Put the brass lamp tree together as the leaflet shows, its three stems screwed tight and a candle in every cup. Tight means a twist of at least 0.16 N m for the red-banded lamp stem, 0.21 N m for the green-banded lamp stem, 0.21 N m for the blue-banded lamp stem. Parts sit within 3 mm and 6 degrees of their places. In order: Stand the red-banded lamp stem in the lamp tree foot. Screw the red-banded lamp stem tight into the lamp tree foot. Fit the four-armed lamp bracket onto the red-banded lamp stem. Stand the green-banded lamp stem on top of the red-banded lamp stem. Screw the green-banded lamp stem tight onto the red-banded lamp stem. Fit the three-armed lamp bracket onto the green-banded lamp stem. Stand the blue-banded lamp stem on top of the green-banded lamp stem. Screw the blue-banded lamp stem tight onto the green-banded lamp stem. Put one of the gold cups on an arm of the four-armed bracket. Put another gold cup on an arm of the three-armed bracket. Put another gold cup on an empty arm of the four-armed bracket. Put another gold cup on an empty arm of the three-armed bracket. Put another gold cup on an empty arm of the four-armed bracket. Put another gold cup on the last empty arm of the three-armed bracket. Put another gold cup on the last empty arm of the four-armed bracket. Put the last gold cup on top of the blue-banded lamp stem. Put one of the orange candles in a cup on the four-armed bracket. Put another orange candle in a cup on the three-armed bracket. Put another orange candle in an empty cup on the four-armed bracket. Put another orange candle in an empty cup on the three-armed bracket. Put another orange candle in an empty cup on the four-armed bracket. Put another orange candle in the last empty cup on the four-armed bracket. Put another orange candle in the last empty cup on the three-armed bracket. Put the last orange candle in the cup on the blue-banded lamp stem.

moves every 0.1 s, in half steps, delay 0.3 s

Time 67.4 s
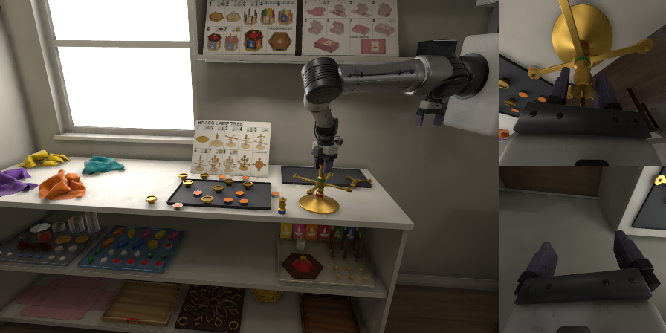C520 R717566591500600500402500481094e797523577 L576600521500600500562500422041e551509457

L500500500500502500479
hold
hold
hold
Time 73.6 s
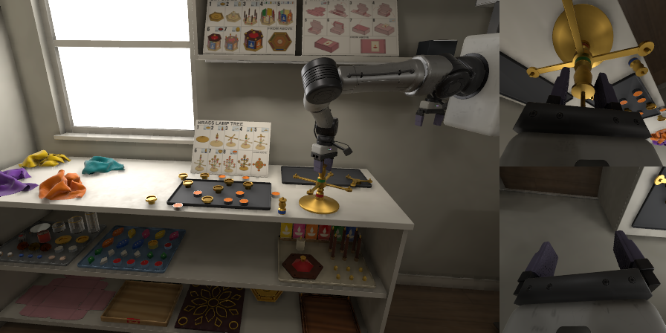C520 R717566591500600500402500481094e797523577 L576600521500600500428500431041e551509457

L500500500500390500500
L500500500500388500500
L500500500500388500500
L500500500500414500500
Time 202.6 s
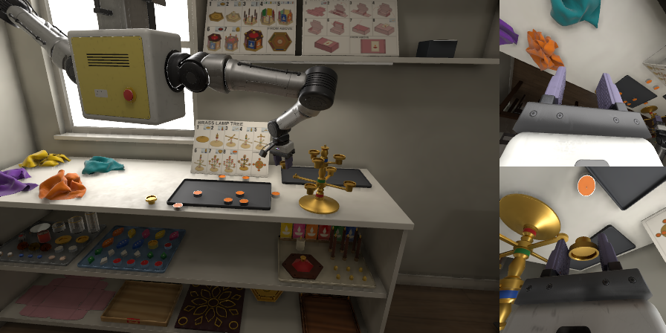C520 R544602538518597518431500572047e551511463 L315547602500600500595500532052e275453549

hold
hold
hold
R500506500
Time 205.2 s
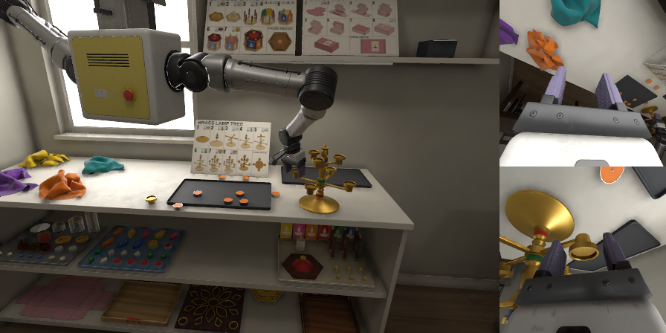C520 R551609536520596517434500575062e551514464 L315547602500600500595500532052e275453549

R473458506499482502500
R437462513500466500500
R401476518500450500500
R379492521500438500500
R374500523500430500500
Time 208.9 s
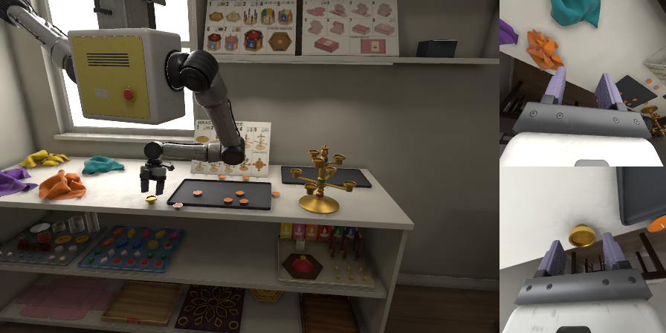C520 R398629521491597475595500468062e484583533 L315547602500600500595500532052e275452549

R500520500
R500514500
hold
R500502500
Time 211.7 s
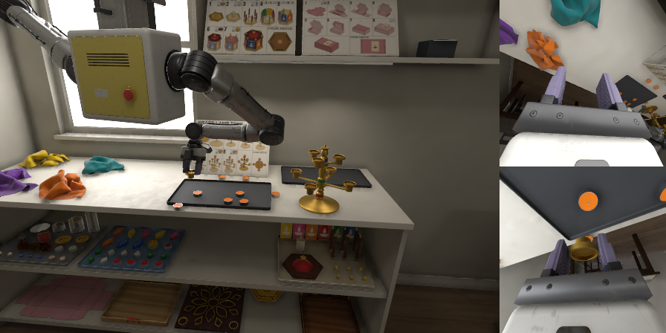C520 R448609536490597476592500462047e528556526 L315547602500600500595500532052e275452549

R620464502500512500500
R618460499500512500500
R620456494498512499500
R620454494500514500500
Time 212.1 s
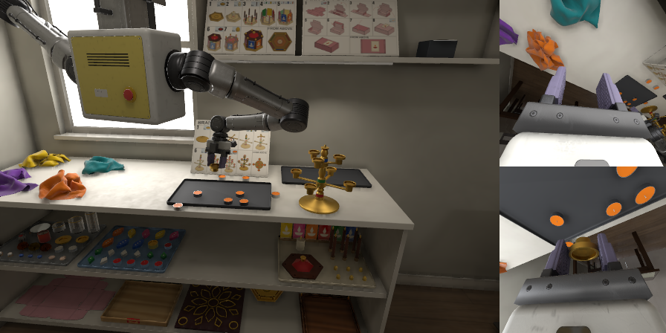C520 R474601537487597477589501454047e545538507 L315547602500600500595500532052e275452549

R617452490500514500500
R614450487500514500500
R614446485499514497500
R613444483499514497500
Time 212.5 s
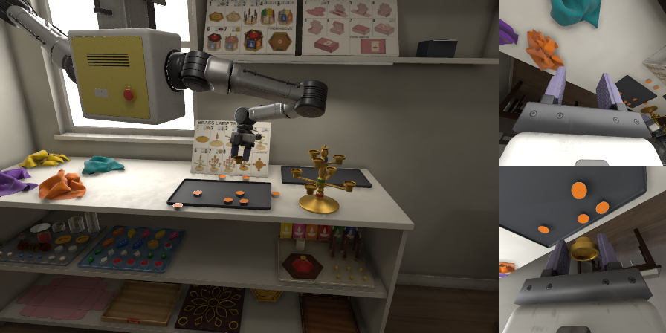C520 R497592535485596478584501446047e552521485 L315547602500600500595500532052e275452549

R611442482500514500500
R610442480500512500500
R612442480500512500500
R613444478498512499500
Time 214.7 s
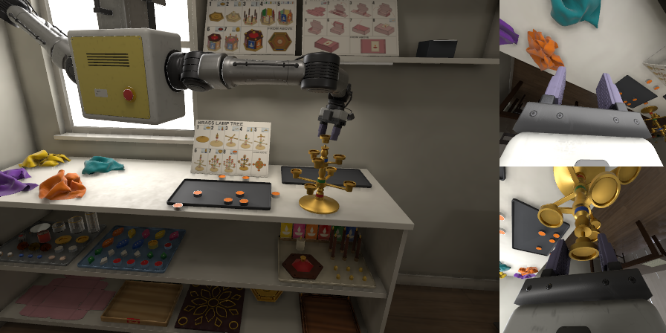C520 R577567522480597483566501425047e550504459 L315547602500600500595500532052e275452549

R500512500
R500512500
R500510500
R500506500
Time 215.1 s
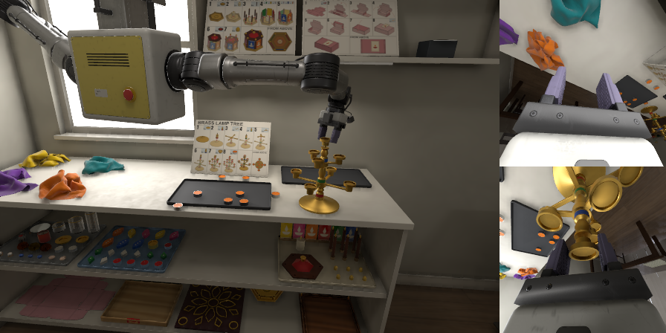C520 R577570522480597483566500425047e550504460 L315547602500600500595500532052e275452549

hold
hold
R500500500500500500515
hold
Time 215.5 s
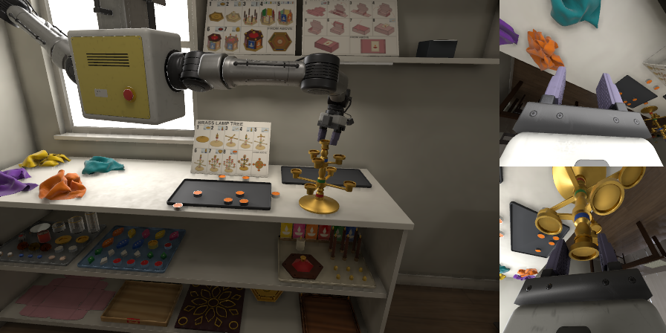C520 R577572522480597483566500425047e550505460 L315547602500600500595500532052e275452549

hold
hold
hold
hold
R498488499
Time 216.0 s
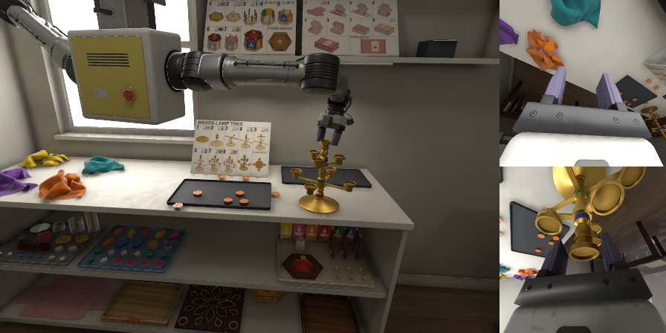C520 R577572522480597483566500425062e550505460 L315547602500600500595500532052e275452549

R494466500
R474448502500496500500
R440442503500490500500e492490472
R411462502500486500500e489490465
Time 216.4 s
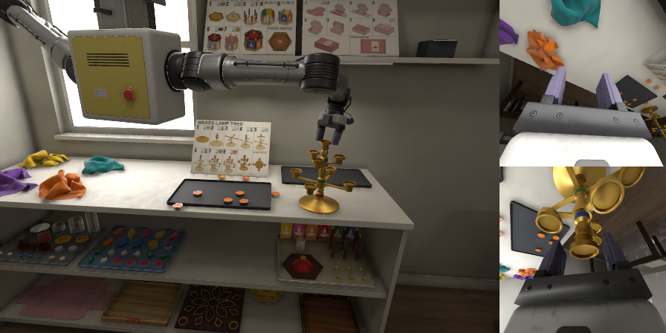C520 R576567522480597483566500425062e550504459 L315547602500600500595500532052e275452549

R393494498500484500500e490494472
R390528495499482502500
R395562492499480502500
R406582492499478502500
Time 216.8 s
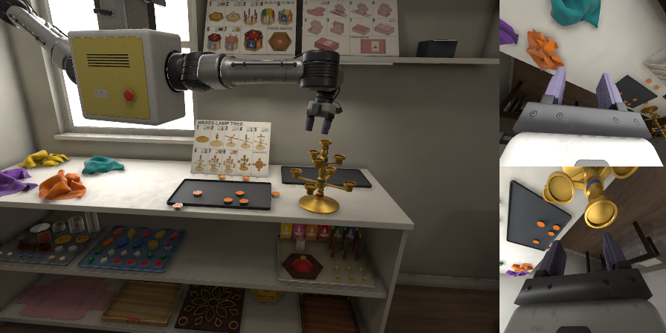C520 R560561522482597481573500431062e548502453 L315547602500600500595500532052e275452549

R411592494500478500500
R415594495500478500500
R413594496499478502500
R414592499499478502500
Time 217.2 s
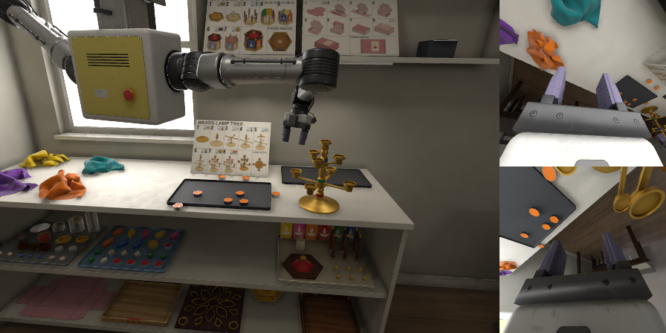C520 R540576521486597478582500443062e548503455 L315547602500600500595500532052e275453549

R417594498502480501500
R419596496502482501500
R421598497500482500500
R423596498500486500500
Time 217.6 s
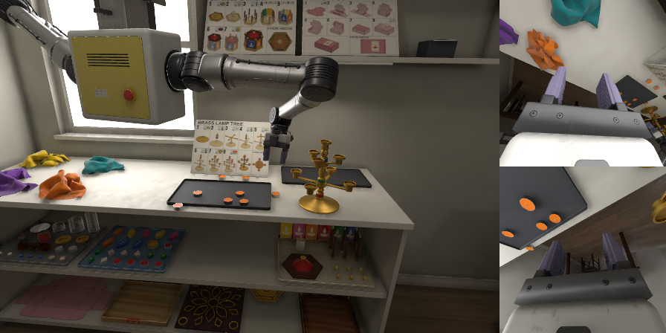C520 R522597520489596476590500457062e551511465 L315547602500600500595500532052e275453549

R423598496502492501500e493572571
R430588494500496500500e487570563
R446570499e486560548
R465546499e489540528
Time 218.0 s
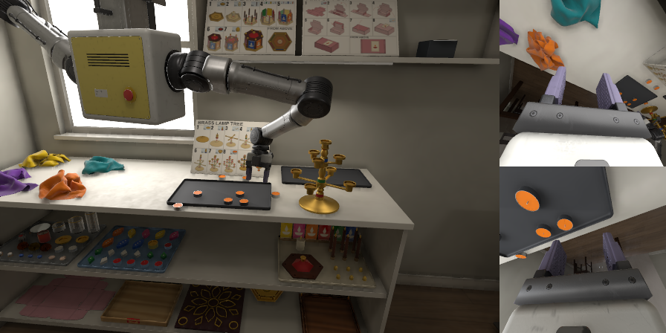C520 R505618519491596475594500466062e551526480 L315547602500600500595500532052e275453549

R486520497
hold
hold
R500500500
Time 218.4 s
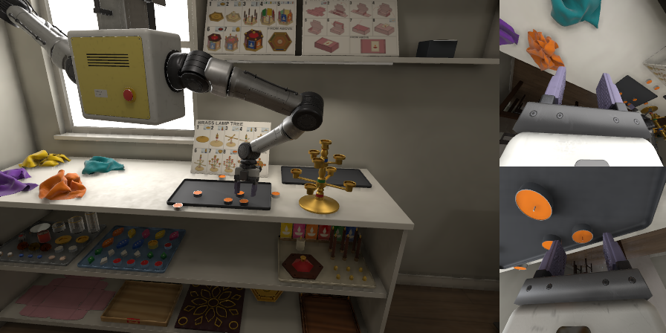C520 R496628519491596475594500467062e549535487 L315547602500600500595500532052e275452549

R499506502502500501490
R500518500
R500526500
R500530500
R500526500
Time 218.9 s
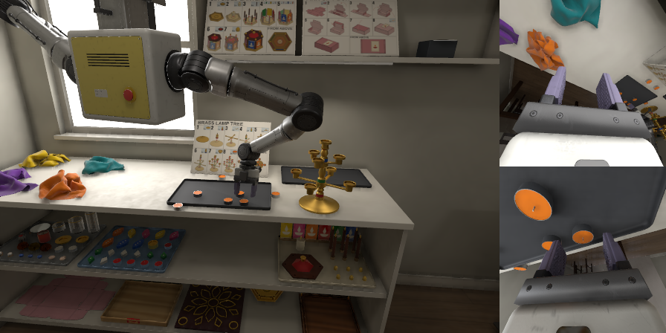C520 R497629519491597476594500467062e549536487 L315547602500600500595500532052e275453549

R501518498
R500510500
hold
hold
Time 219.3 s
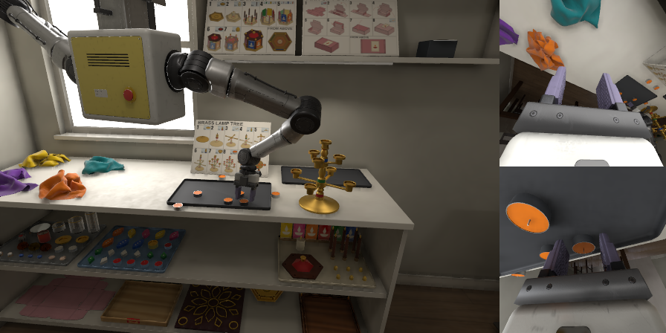C520 R496635519491597476594500467052e548539488 L315547602500600500595500532052e275453549

hold
R502500501500500500481
hold
R500500500
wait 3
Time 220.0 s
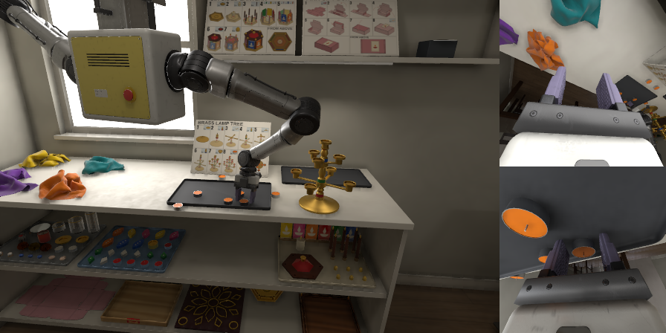C520 R497636519491597476594500467052e547539489 L315547602500600500595500532052e275453549

hold
hold
R500496500
R503476503500506500500
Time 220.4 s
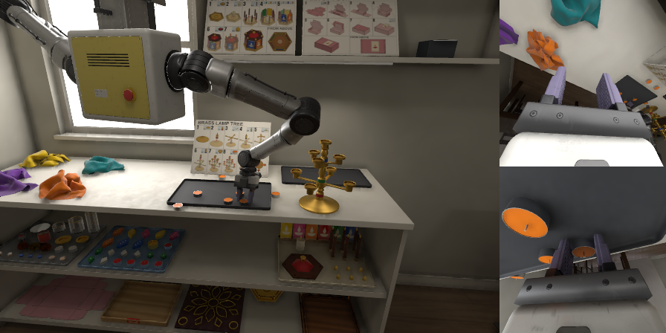C520 R497636519491597476594500467037e547539489 L315547602500600500595500532052e275453549

R508454507500516500500
R515444511500536500500
R518444516500556500500
R517446518500568500500
R518450516500572500500
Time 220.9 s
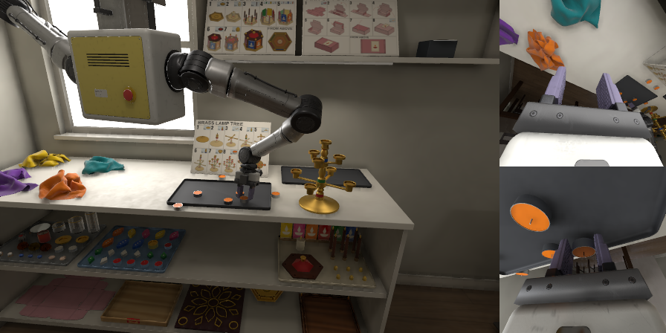C520 R498628520488597477589500455037e549534485 L315547602500600500595500532052e275453549

R518454515500572500500
R518458515500572500500
R518460515500572500500
R520462515499572502500
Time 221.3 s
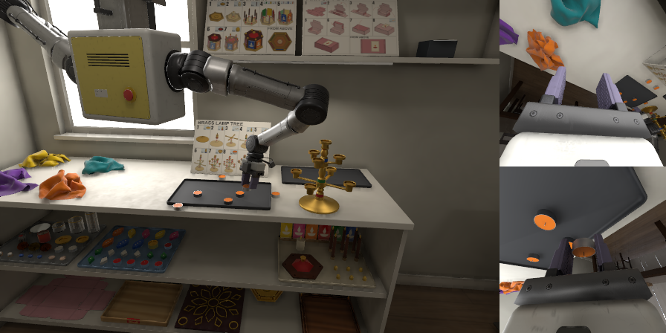C520 R502618524480597485560500420037e551525477 L315547602500600500595500532052e275453549

R523464514499572502500
R525466513500572500500
R528468511500570500500
R530470512500572500500
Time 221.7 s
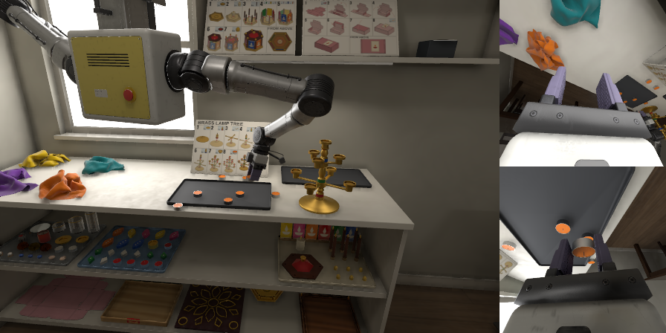C520 R506610527474597497511500401037e551517469 L315547602500600500595500532052e275453549

R532472511500572500500
R535474509500572500500
R537478508500572500500
R540480507500572500500
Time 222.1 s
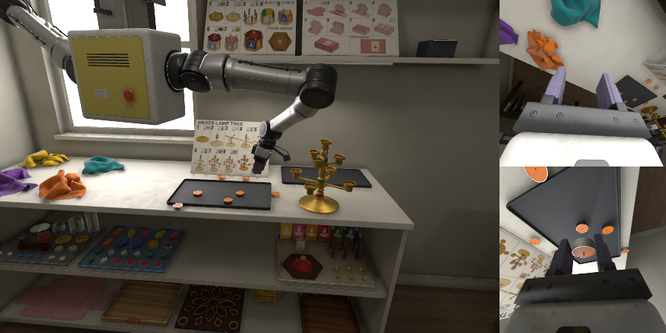C520 R512603529476597511459500409037e551511463 L315547602500600500595500532052e275453549

R540484507500572500500
R542486506500572500500
R544490506501572498500
R549492506501572498500
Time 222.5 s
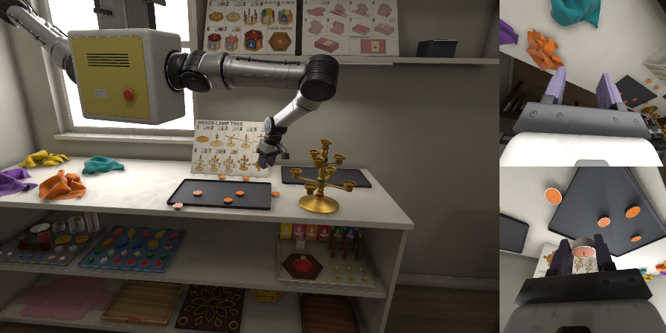C520 R520598531485597521418500442037e549505458 L315547602500600500595500532052e275453549

R549498506500572500500
R551502504500572500500
R551506506500572500500
R552510507500572500500
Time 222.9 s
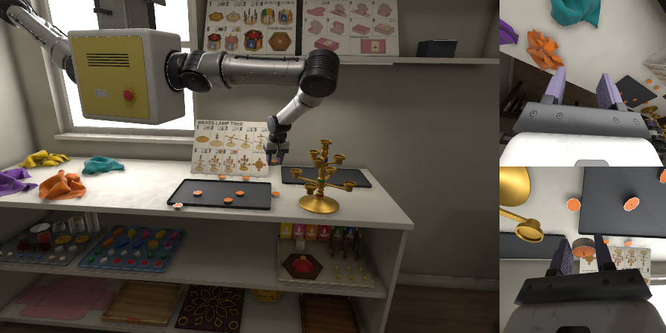C520 R531596532500597526400500498037e549503457 L315547602500600500595500532052e275453549

R554516509500572500500
R556520510500570500500
R549520510500560500500
R539516509501544498500
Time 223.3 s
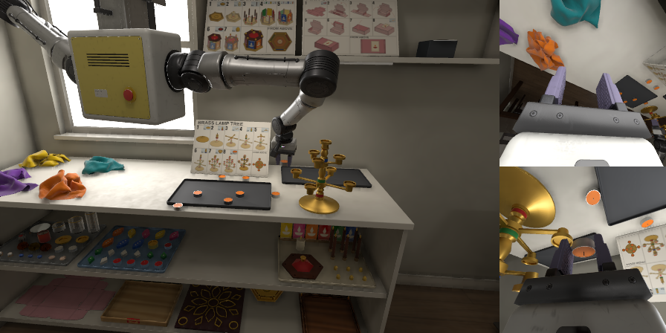C520 R542598534513597522413500549037e550506459 L315547602500600500595500532052e275453549

R523510506501524498500
hold
hold
hold
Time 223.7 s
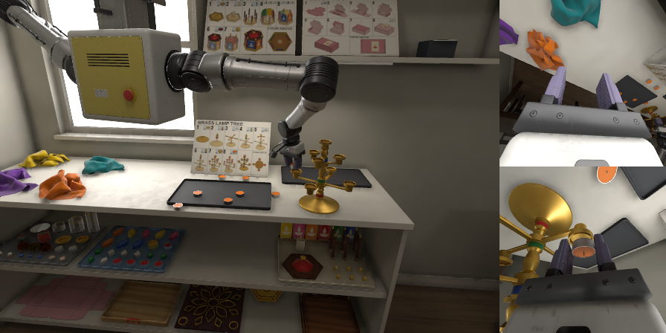C520 R550602536520596517433500574037e551509462 L315547602500600500595500532052e275453549

R500504500
R501510498
R498512499
R498512499
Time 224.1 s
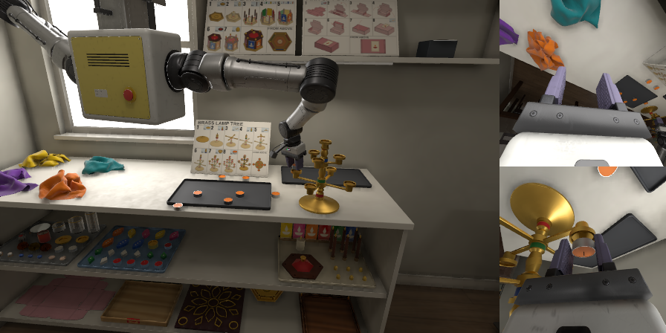C520 R551602536520596517434500575037e551509462 L315547602500600500595500532052e275453549

R500510500
R500510500
R500506500
hold
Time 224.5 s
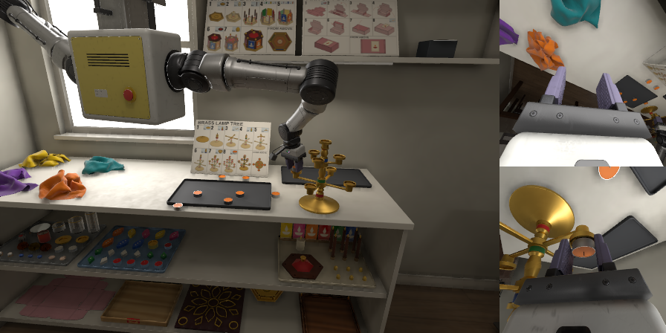C520 R551605535520596517434500575037e551510463 L315547602500600500595500532052e275453549

hold
R500500500499502502515
hold
R500500500500500500500
hold
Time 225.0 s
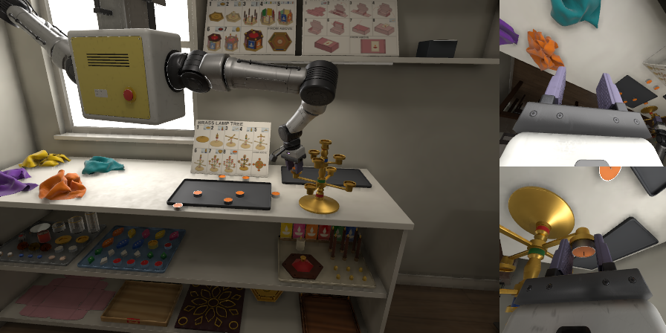C520 R551605535520596517434500575037e551511464 L315547602500600500595500532052e275453549

R500500500
hold
R498498499
R488486498500502500500
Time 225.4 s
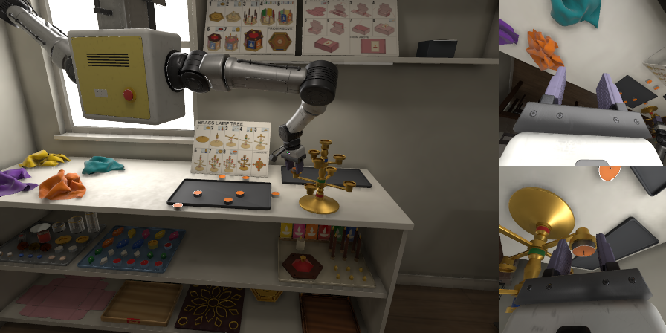C520 R551606535520597517434500575051e551511464 L315547602500600500595500532052e275453549

R472476495500506500500
R448480491500514500500
R425494490500522500500
R411522494500530500500
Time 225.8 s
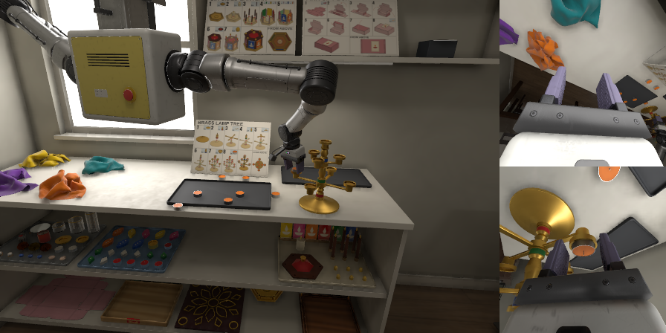C520 R549604535520597517435500576052e551510463 L315547602500600500595500532052e275453549

R405546500500536500500
R399554504500542500500
R397552506500546500500
R394552507500546500500
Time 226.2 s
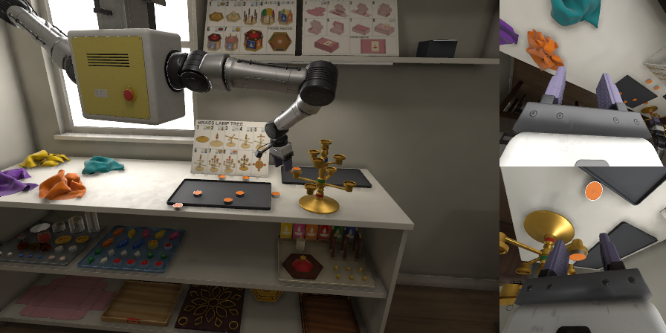C520 R533605533523597513450500587052e551516468 L315547602500600500595500532052e275453549

R394554509500544500500e478596573
R396554510500542500500
R402554510500538500500
R417546508499528502500
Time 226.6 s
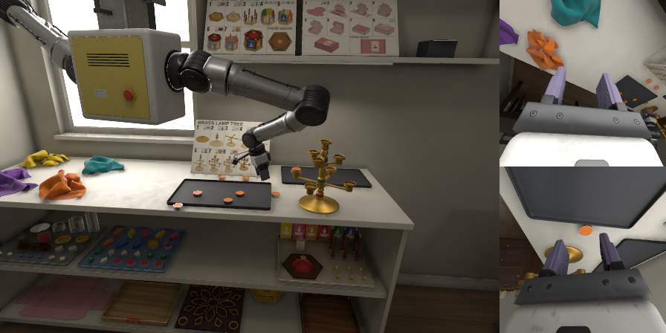C520 R511616535526597505481500598052e548536483 L315547602500600500595500532052e275452549

R437534506500518500500
R467518504
hold
hold
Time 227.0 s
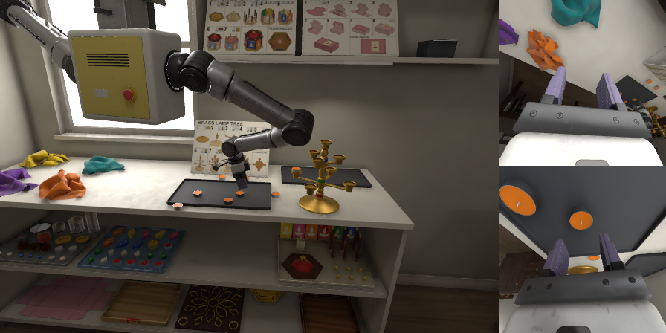C520 R490627537526596498506500600052e540554493 L315547602500600500595500532052e275452549

hold
R500512500
R500524500
R500530500e496506505
